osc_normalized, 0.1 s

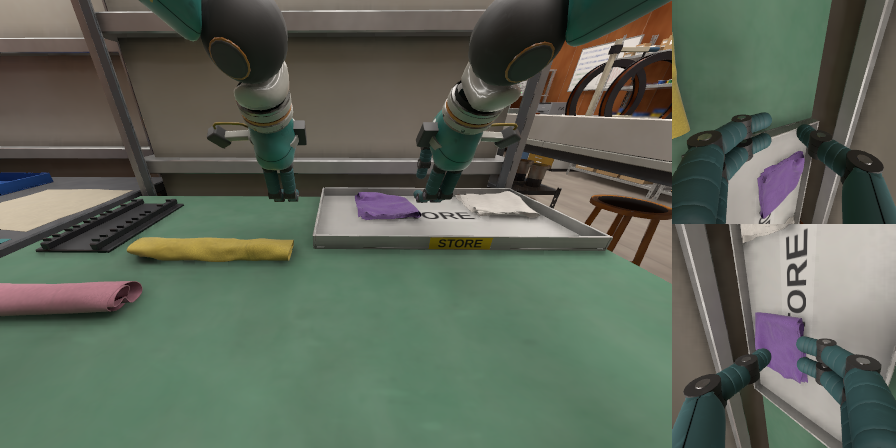R 617 -159 92, 67 0 -74, -74 0 -67, 25, tips 0 -21 145, 12 20 147, -12 20 146. L 616 84 95, 67 3 -74, 74 3 67, 24, tips 0 21 146, 12 -20 147, -12 -20 147. Base. Head 0 26. Camera 200 -1 212, 90 0 -44, 0 -100 0

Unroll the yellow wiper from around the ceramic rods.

[0.000, 0.000, 0.000, 0.000, 0.000, 0.000, 0.61, 0.000, 0.000, 0.000, 0.000, 0.000, 0.000, 0.000, 0.000, 0.000, 0.000, 0.000, 0.000, 0.000, 0.000, 0.000, 0.62, 0.000, 0.000, 0.000, 0.000, 0.000, 0.000, 0.000, 0.000, 0.000, 0.001, 0.108, 0.000, 0.000, 0.000]
